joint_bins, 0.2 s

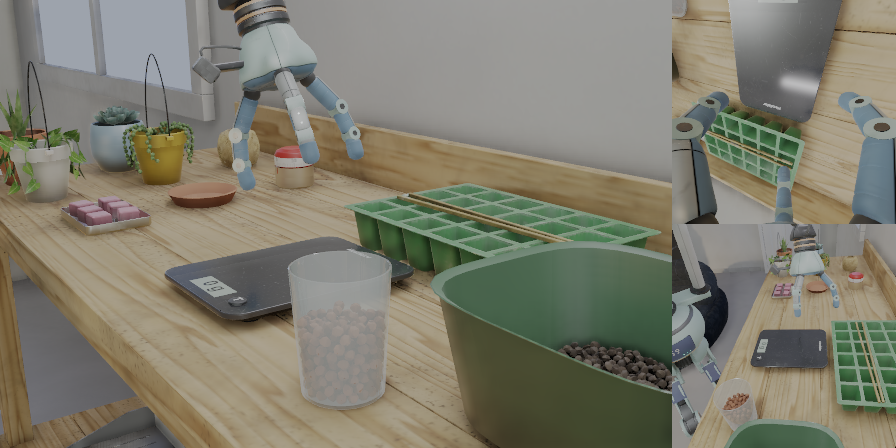R joints -48 31 81 -32 61 -48, 444 369 118, 31 -19 -93, -32 90 -29, 133, tips 0 -75 146, 64 37 146, -64 37 147. Torso joints 231. Camera 673 -503 289, -21 94 -26, 98 21 -3

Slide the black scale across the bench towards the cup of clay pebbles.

118 135 128 108 142 127 238 128 128 128 128 128 128 128 128 128 128
